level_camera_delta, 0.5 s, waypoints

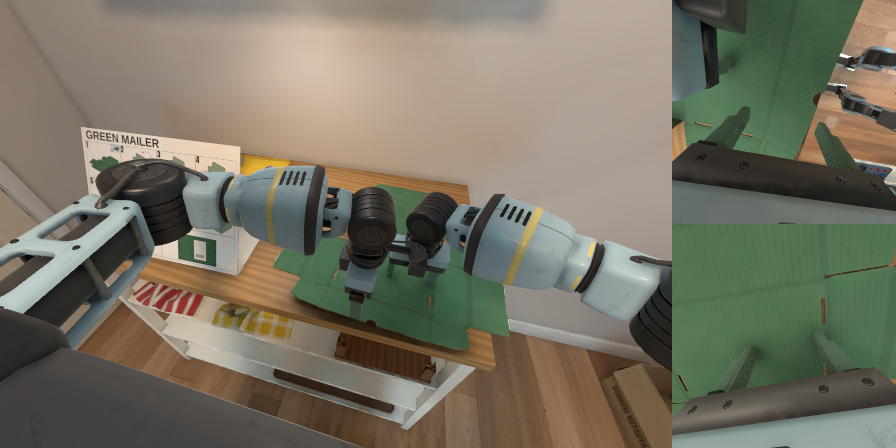R 174 517 358, 2 99 10, 97 0 -25, 80. L 53 470 291, 0 100 3, -29 3 -96, 91. Base. Head 15 44. Camera 532, 0 69 72, 100 0 0

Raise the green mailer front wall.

R500515497499500502499 L448512415497499501500 B500500500
